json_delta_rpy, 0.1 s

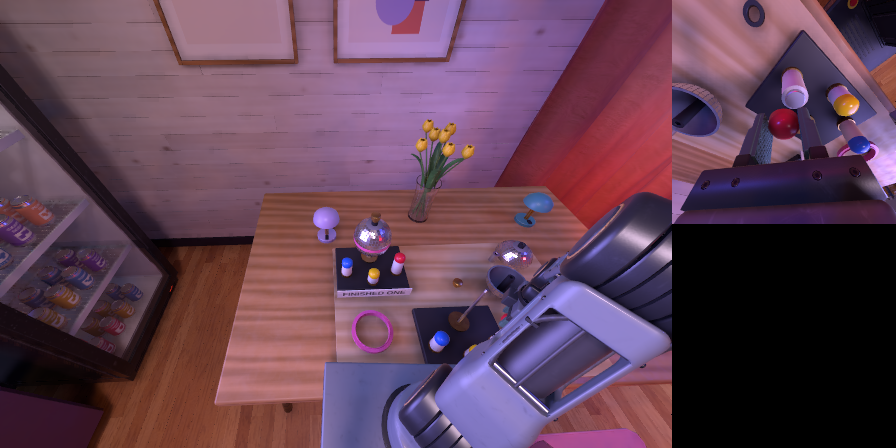R 283 -272 149, 0 0 -100, -81 59 0, 34. Base. Camera 20 168 776, 68 1 -73, 2 -100 0

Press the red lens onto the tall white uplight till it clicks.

{"arm": {"grip": 0.00}}
